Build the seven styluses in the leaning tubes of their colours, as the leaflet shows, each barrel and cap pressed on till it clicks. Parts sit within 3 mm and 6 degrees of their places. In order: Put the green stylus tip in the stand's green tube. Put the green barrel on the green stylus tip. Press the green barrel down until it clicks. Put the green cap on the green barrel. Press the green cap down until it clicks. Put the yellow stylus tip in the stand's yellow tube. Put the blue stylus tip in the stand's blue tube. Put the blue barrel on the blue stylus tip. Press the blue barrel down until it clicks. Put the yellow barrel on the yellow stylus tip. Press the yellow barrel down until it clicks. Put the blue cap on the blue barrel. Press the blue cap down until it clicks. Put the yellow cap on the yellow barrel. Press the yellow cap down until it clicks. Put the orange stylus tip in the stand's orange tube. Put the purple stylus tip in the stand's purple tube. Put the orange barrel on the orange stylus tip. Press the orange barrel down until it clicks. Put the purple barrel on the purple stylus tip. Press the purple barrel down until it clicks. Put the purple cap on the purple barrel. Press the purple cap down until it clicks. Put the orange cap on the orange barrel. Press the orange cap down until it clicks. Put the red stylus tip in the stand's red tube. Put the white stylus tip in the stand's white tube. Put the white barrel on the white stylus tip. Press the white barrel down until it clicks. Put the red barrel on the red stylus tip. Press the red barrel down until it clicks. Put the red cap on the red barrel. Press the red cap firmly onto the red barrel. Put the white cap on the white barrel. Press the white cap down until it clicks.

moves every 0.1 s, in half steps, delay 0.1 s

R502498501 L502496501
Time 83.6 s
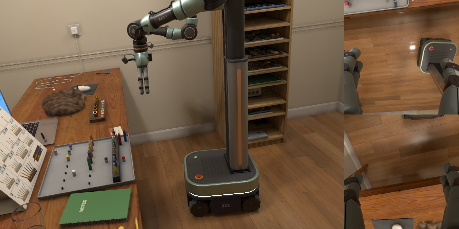C523 R439630760500600500502500400126t500425646i512574647m488574647e517584762 L460606580500600500498500600126t500575645i512426647m488426647e532519564

hold
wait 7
Rt500501500i500499500m500499500 L505500505
R500498500500506500500t500509500i500491500m500491500 L512506516
R500496498500512500500t500512500i500488500m500488500 L520512530
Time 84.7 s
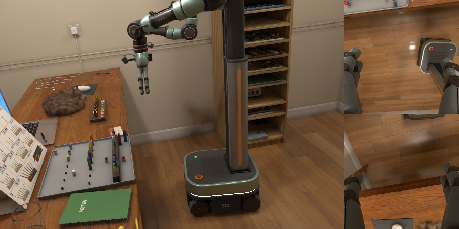C523 R439630759500600500502500400126t500426646i512573647m488573647e517584762 L460606581500600500497500600126t500575645i512426647m488426647e533520564

R501494496500522500500t500511500i500489500m500489500 L529518553
R501492496500530500500t500508499i500490499m500490499 L536520576500500498500
R501490496500536500500t500507500i500489500m500489500 L545522588499500496500
R501490494500536500500t500506500i500489500m500489500 L550522591
R501492494500536500500t500506500i500488500m500488500 L558522587498500499500
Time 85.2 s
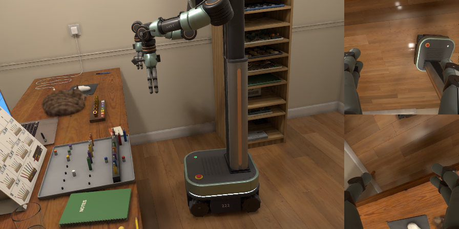C523 R438628758500600500477500403096t500441646i512555647m488555647e516584760 L469612598502600500498500600126t500575645i512426647m488426647e539534569

R499492494498538500500t500507500i500489497m500489497 L565522585500500498500
R499492494500536502500t500508500i500489493m500489493 L570522578
R499490494500536502500t500508500i500488487m500488487 L576524577
R501490494500536500500t500508497i500488486m500488486 L578524570
R501490494500538500500t500509494i500489490m500489490 L582524567
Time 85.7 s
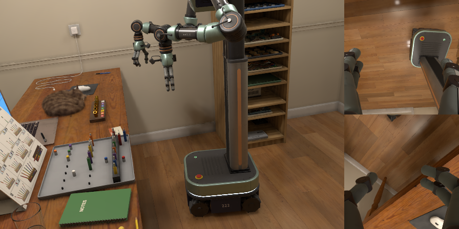C523 R437626756500600500445500417067t500452646i512536638m488536638e516584757 L487619620502600500498500600126t500575645i512426647m488426647e555555584

R501492494500538500500t500509490i500490495m500490495 L585526562500500502500
R499492494500536500500t500511488i500490499m500490499 L588528557
R498492492500534500500t500511489i500488500m500488500 L588528549500500502500
R500492492500534500500t500509493i500495500m500495500 L585526539500500502500
R501494494500526500500t500507497i500495500m500495500 L566520526
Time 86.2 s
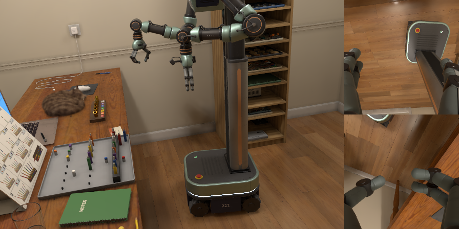C523 R437624753500600500420500440035t500468631i512520631m488520631e514584755 L509626635501600500497500600126t500575645i512426647m488426647e583560615

R501498496500516500500t500506499i500497500m500497500 L542514513500500502500
R499500496500508500500t500505500 L522508505
R500500498t500508500
hold
Rt500506500
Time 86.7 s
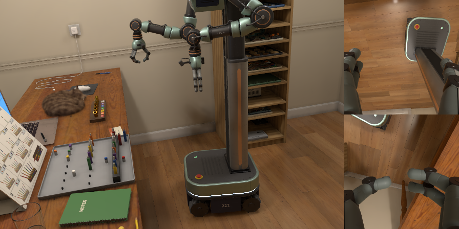C523 R437624752500600500414500449022t500477630i512517631m488517631e514583753 L517629637500600500497500600126t500575645i512426647m488426647e594553625

Rt500502500
Rt500501499i500498499m500498499
R502498501t500502500i500499500m500499500 L502500501
R502498501t500502499i500498499m500498499 L502498501
R502498501t500502500i500501500m500501500 L502498501
Ri500501500m500501500
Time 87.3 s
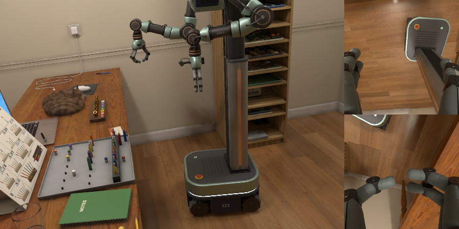C523 R437624753500600500414500449016t500482629i512515630m488515630e514583754 L517629637500600500497500600126t500575645i512426647m488426647e594553626

hold
hold
B501502501
B502506504
B504514508
B507521512
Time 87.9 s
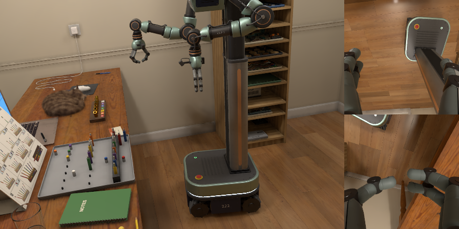C523 R436624751500600500414500448016t500483629i512516630m488516630e514583752 L518629636500600500497500600126t500575645i512426647m488426647e594553625

B509528515
B511535519
B513543523
B515547527
B516552530
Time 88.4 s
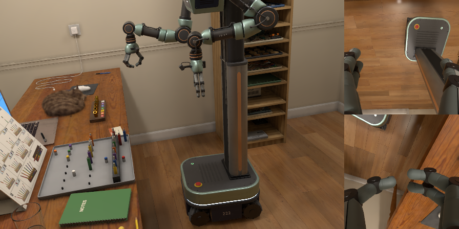C523 R428624724500600500418500442016t500483629i512516630m488516630e506583734 L517629615500600500490500599126t500575645i512426647m488426647e594553612

B517557532
B519562534
B519564535
B520567538
B520569539
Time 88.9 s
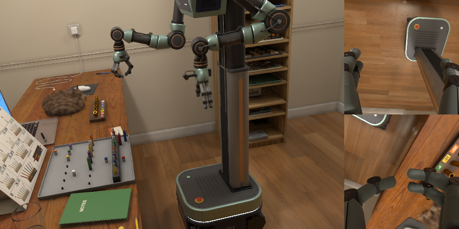C523 R419624676500600500426500433016t500483629i512516630m488516630e495583697 L521629579500600500477500597126t500575645i512426647m488426647e597553586

B520568538
B521569538
B521568538
B520566537
B519563536
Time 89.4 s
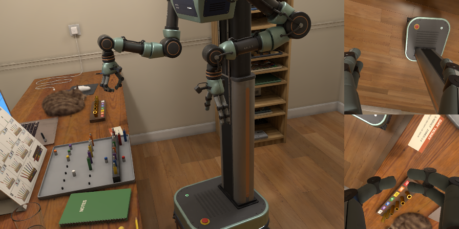C523 R415624619500600500437500423016t500483629i512516630m488516630e488583651 L530629538500600500463500593126t500575645i512426647m488426647e605553556

B518561534
B516556531
B516553529
B514547526
B513540523
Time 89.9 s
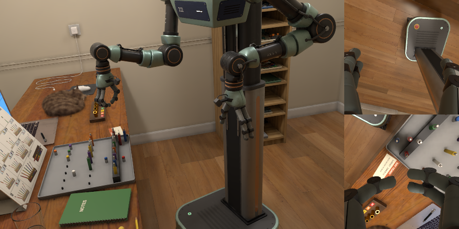C523 R419624572500600500446500416016t500483629i512516630m488516630e487583611 L543629506500600500452500588126t500575645i512426647m488426647e616553532

B511534520
B509527515
B506520511
B504513508
B502506504
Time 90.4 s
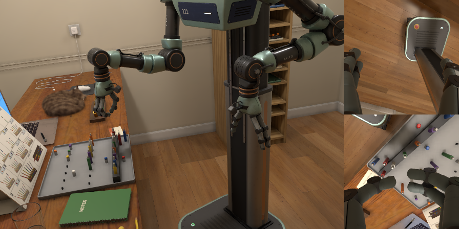C523 R423624549500600501452500412016t500483629i512516630m488516630e489583590 L551629490500600500447500585126t500575645i512426647m488426647e622553520

hold
hold
hold
hold
hold
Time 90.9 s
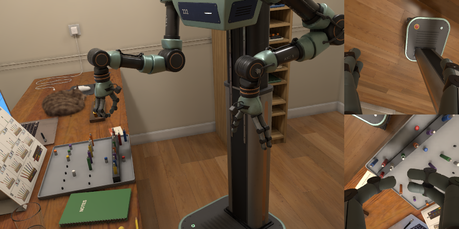C523 R423624548500600500452500412016t500483629i512516630m488516630e489583588 L551629490500600500447500585126t500575645i512426647m488426647e623553519

hold
R500506502e500508500 L500506502e500508500
R500522502e500522500 L500520502e500522500
R500538502e500536500 L500536502e498536500
R500548502e500542502 L500548502e497544503
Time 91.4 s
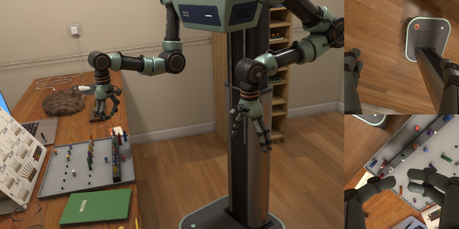C523 R423627548500600500452500412016t500483629i512516630m488516630e489585588 L551632490500600500447500585126t500575645i512426647m488426647e623556519

R500550502e500544502 L500550500e497546505
R500546502e500544502 L500548500e499546502
R500538500e500542498 L500540502e500542500
R502528500e499540496 L500528502e505538495
Re499526496 Le504522493
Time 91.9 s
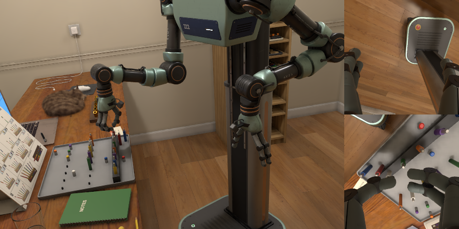C523 R423640548500600500452500412016t500483629i512516630m488516630e489597588 L551645490500600500447500585126t500575645i512426647m488426647e622567520

R500500502
hold
hold
hold
R500512500
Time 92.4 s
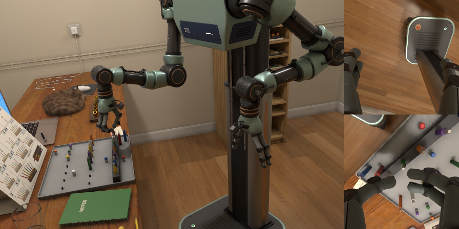C523 R423640548500600500452500412016t500483629i512516630m488516630e489600588 L551646490500600500447500585126t500575645i512426647m488426647e623570519

R500526500500502500500
R500538500
R500546502
R500548502
R502546500
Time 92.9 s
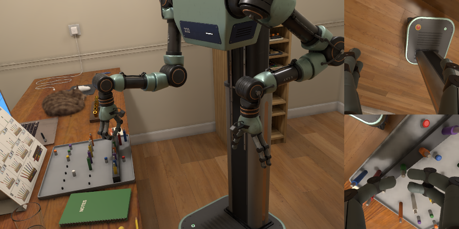C523 R423650548500600501451501413016t500483629i512516630m488516630e490601589 L551646490500600500447500585126t500575645i512426647m488426647e623570519

R502538500
R500528502
R500516502
hold
hold
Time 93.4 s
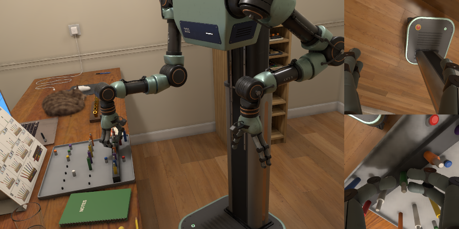C523 R423658548500600500451500413016t500483629i512516630m488516630e490601590 L551646490500600500447500585126t500575645i512426647m488426647e623570519

Rt500504500i500496500m500496500
Rt500505500i500495500m500495500
hold
Rt500504500i500495500m500495500
Rt500503500i500495500m500495500
Rt500503500i500495500m500495500
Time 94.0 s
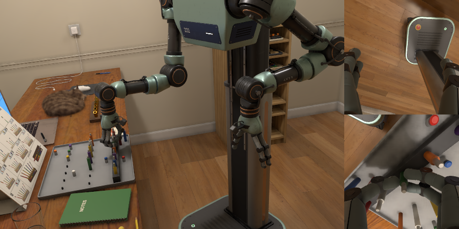C523 R423658548500600500451500413005t500488629i512511630m488511630e490601590 L551646490500600500447500585126t500575645i512426647m488426647e623570519

Rt500499500i500495500m500498500
Rt500500499i500500499
Rt500502498i500499499m500498499
Rt500505497i500499498m500497498
Ri500497498
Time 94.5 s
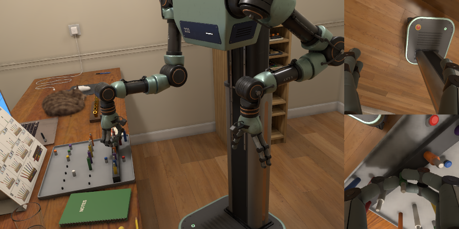C523 R423658548500600500451500413002t500489629i512508630m488508631e490601590 L551646490500600500447500585126t500575645i512426647m488426647e623570519

Rm500496498
hold
Ri500497499
hold
R500496502
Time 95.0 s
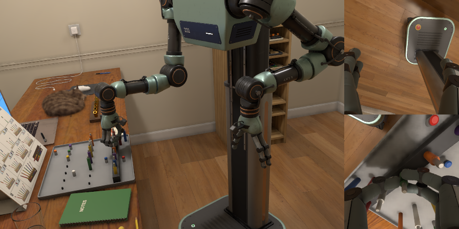C523 R423658548500600500451500413000t500490628i512507630m488507630e490601590 L551646490500600500447500585126t500575645i512426647m488426647e623570519

R500482502
R500466502
R495450505500502500500
R485440516500504500500
R466446539500504500500
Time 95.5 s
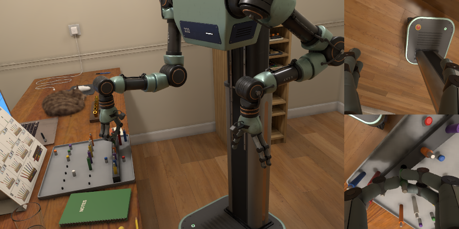C523 R422650549500600500450500413000t500490628i512507630m488507630e490601590 L551646490500600500447500585126t500575645i512426647m488426647e623570519

R449456563500506500500 L500500502
R443470581498508500500
R445478587498508500500
R446484593498508500500
R450486592498508500500
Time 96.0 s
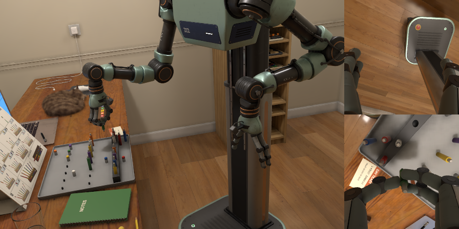C523 R409640568499600499445499416000t500490628i512507630m488507630e475599608 L551646490500600500447500585126t500575645i512426647m488426647e623570519

R454490593500508500500
R455492595500508500500
R457494596499508502500
R459492596499508502500
R462494599499510502500
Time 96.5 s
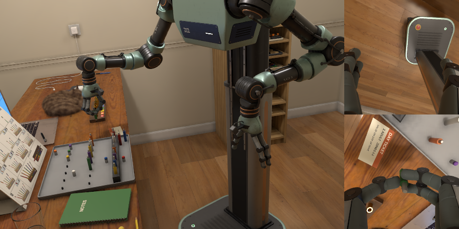C523 R396639593498600499439498421000t500490628i512507630m488507630e464588635 L551646490500600500447500585126t500575645i512426647m488426647e623570519

R464494599499510502500
R468496598498508500500
R467496602498508500500
R470498600500508502500
R473498603500508502500
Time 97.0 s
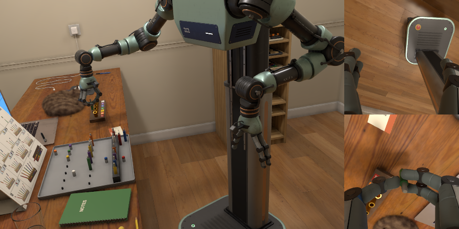C523 R386638620498600497432496426000t500490628i512507630m488507630e459570654 L551646490500600500447500585126t500575645i512426647m488426647e623570519

R476498600499508502500
R477498602499508502500
R481500603500508500500
R484500605500508500500
R489502599500508502500
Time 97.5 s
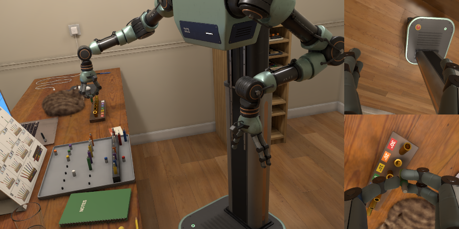C523 R379638648497600496427495432000t500490628i512507630m488507630e456557662 L551646490500600500447500585126t500575645i512426647m488426647e623570519

R495502592500506502500
R500502568500504502500
R501502547
R503502522500502500500
hold
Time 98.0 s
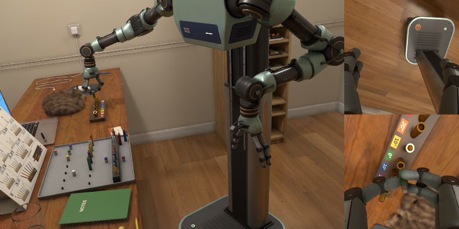C523 R378640668495600496424494435000t500490628i512507630m488507630e455554663 L551646490500600500447500585126t500575645i512426647m488426647e623570519

R501498498
hold
hold
R501502498
R501508496
R501516498
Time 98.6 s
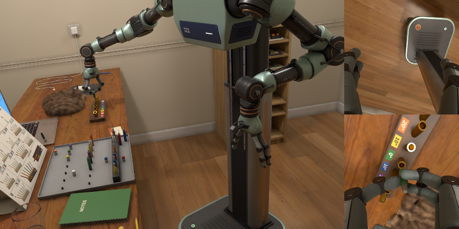C523 R378640668496600496424494435000t500490628i512507630m488507630e455555663 L551646490500600500447500585126t500575645i512426647m488426647e623570519

R501522498501500498500
R501526498
R501528498500500500500
R501530498
R501532498
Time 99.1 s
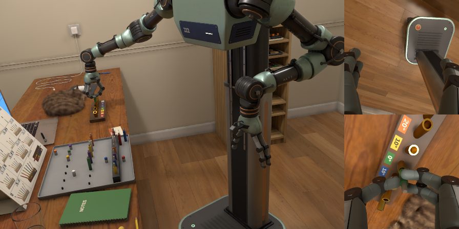C523 R378648667497600496424495435000t500490628i512507630m488507630e454561658 L551646490500600500447500585126t500575645i512426647m488426647e623570519

R500526500
R500522500
R501512498t500501499i500500499m500500499
Rt500496500i500505500m500505500
Rt500493502i500509501m500509501
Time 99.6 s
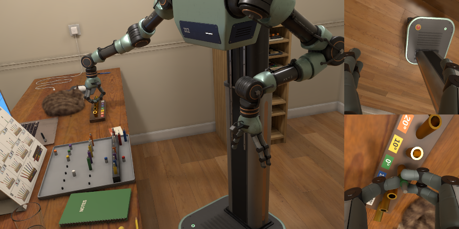C523 R378654667497600496424495435000t500490628i512507630m488507630e451565653 L551646490500600500447500585126t500575645i512426647m488426647e623570519

Rt500493502i500509501m500509501
Rt500495501i500507501m500508501
Rt500498500i500503500m500503500
hold
Ri500499500m500499500
hold
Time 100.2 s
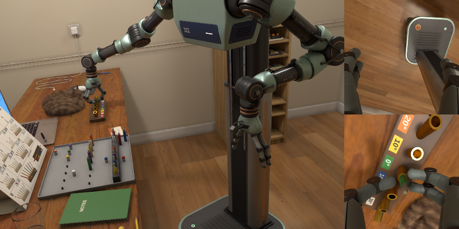C523 R378654667497600496424495435016t500483629i512516631m488516631e452565653 L551646490500600500447500585126t500575645i512426647m488426647e623570519

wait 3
R501496498
hold
R501496498
hold
hold
R502480500
R504462499
R504444501
R506438492
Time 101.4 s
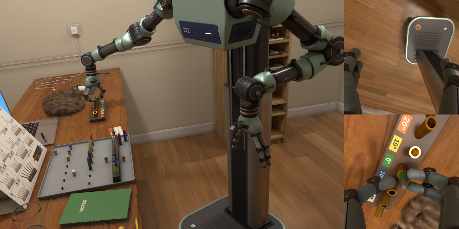C523 R378650667496600496424495435016t500483629i512516631m488516631e453563656 L551646490500600500447500585126t500575645i512426647m488426647e623570519

R508444463
R511460432
R513476408
R515486398500500498500
R516492393
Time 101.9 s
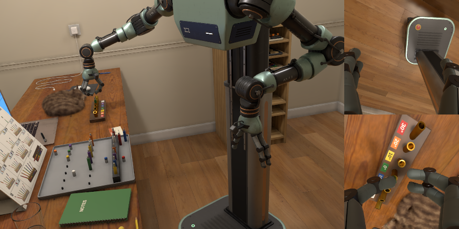C523 R380638655496600497424495435016t500483629i512516631m488516631e457553665 L551646490500600500447500585126t500575645i512426647m488426647e623570519

R516496393
R516500395502500500500
R517502391
R516502393
R517502391500500498500
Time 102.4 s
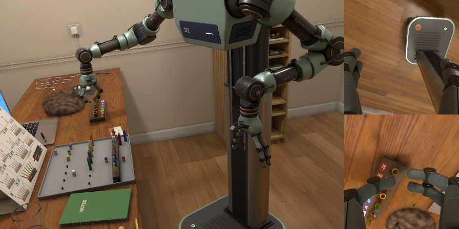C523 R384638626497600498424496435016t500483629i512516631m488516631e458565658 L551646490500600500447500585126t500575645i512426647m488426647e623570519

R518504393
R516504395502500500500
R518504395
R520504393
R520506393
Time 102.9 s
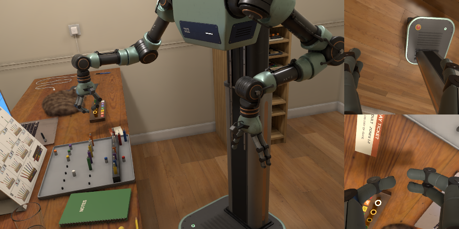C523 R388639598498600498424497435016t500483629i512516631m488516631e459584637 L551646490500600500447500585126t500575645i512426647m488426647e623570519

R520506393501498498500
R519506397
R518506395
R520506394
R521504396
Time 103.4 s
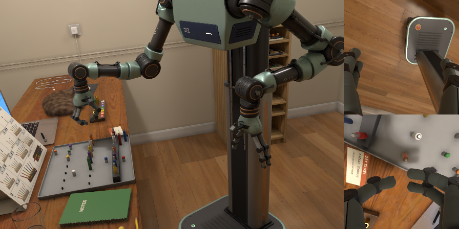C523 R393641569499600499424499435016t500483629i512516631m488516631e462594609 L551646490500600500447500585126t500575645i512426647m488426647e623570519

R519504399502500500500
R519506397
R520506394
R521504396
R522502400500500500500
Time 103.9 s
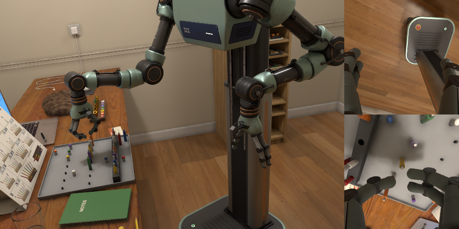C523 R399643540500600500424500435016t500483629i512516631m488516631e465592583 L551646490500600500447500585126t500575645i512426647m488426647e623570519

R521504407
R516504430
R510504455
R506502480500500500500
hold
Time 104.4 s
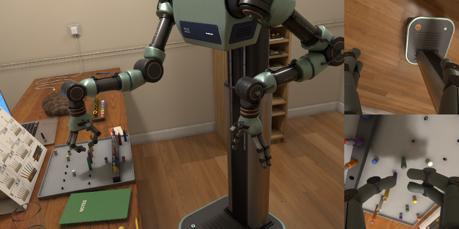C523 R403645519500600501424501435016t500483629i512516631m488516631e466586567 L551646490500600500447500585126t500575645i512426647m488426647e623570519

hold
hold
hold
hold
R501500504
hold
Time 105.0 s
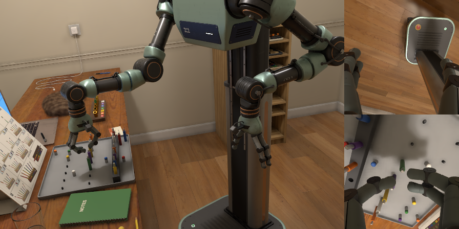C523 R403645518500600501424501435016t500483629i512516631m488516631e466586566 L551646490500600500447500585126t500575645i512426647m488426647e623570519

R501498504
hold
R500498502
R500500502
R500510502
R501520504498500500500
R501532504
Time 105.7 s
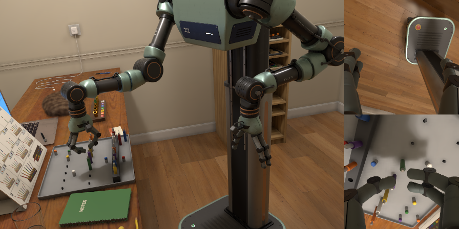C523 R403646518500600501424501435016t500483629i512516631m488516631e466586567 L551646490500600500447500585126t500575645i512426647m488426647e623570519

R501540504
R500542502
R500542502
R500536502
R500526502
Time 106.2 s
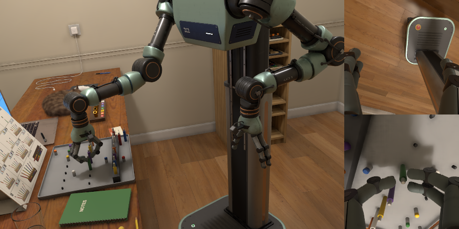C523 R403657518500600500424500435016t500483629i512516631m488516631e464586567 L551646490500600500447500585126t500575645i512426647m488426647e623570519

R502512501
R502502501
hold
Rt500504500i500496500m500496500
Rt500505500i500495500m500495500
Ri500495500m500495500
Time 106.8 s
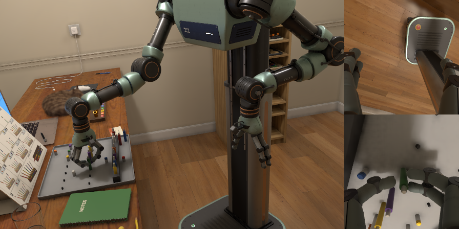C523 R403660519500600500424500435015t500483629i512515631m488515631e464585567 L551646490500600500447500585126t500575645i512426647m488426647e623570519

Rt500504500i500495500m500495500
Rt500503500i500495500m500495500
Rt500503500i500495500m500495500
Rt500499500i500499500m500495500
Rt500500499i500499499m500499499
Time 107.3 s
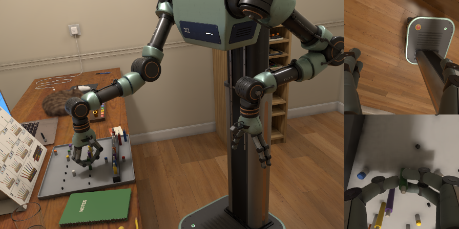C523 R403660519500600500424500435003t500489630i512509631m488508631e464585567 L551646490500600500447500585126t500575645i512426647m488426647e623570519

Rt500502498i500498498m500499498
Rt500504498m500499498
Rt500503499
R500498502t500503499i500498499m500498499
Ri500497499
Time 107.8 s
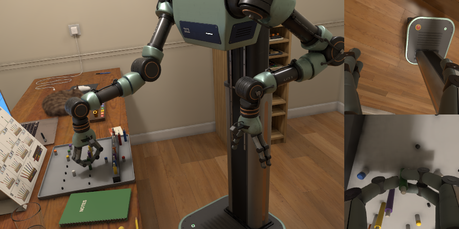C523 R403660519500600500424500435001t500489629i512508630m488507630e464585567 L551646490500600500447500585126t500575645i512426647m488426647e623570519

hold
hold
R500482502m500497499
R497464505t500503498
R484454518
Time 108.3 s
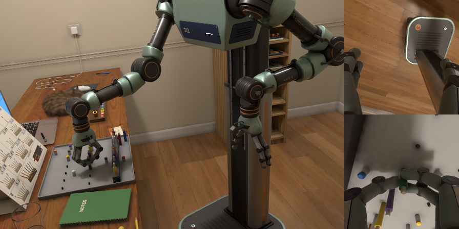C523 R403659519500600500424500435001t500489629i512508630m488507630e464585567 L551646490500600500447500585126t500575645i512426647m488426647e623570519

R468454538499498502500i500497498
R455460562
R452466583499496502500t500504499 L500498502
R455472595
R460476602499496502500
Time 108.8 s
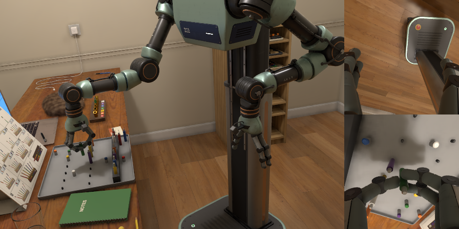C523 R394648531498600499425498433000t500490629i512507630m488507630e461588576 L551646490500600500447500585126t500575645i512426647m488426647e623570519

R467480602499496502500t500503498i500496499
R472482607499496502500
R476484608500496500500
R481486609500496500500m500497498
R486486606498496500500
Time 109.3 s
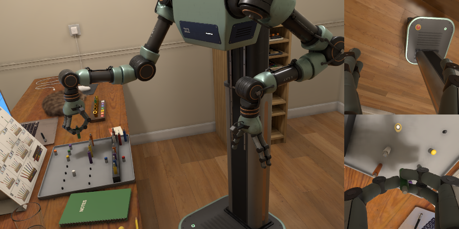C523 R385643559497600498428496431000t500490629i512507631m488507630e457591598 L551646490500600500447500585126t500575645i512426647m488426647e623570519

R489486609498496500500
R492488607500496500500
R495490610500496500500
R499490609500496500500
R501490609500496500500
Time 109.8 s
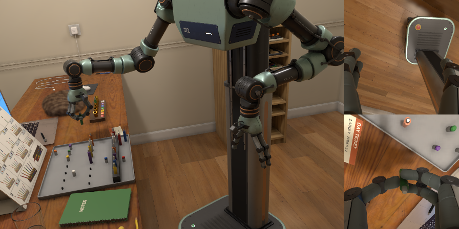C523 R382641588496600497431495428000t500490629i512507631m488507630e455587624 L551646490500600500447500585126t500575645i512426647m488426647e623570519

R506490605500496498500
R510494594
R511498571
R509500547500498500500
R505500521
